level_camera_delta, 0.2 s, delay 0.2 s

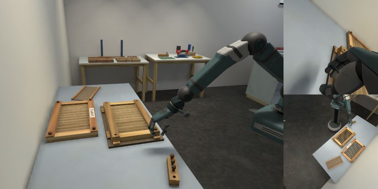R 109 528 806, 0 100 0, -100 0 -5, 26, tips 15 27 124, 24 68 125, 6 68 125. Base. Camera 617, 2 37 93, 100 -5 0

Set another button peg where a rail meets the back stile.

R528502404500483500501t500500500i500500500m500500500 B500500500
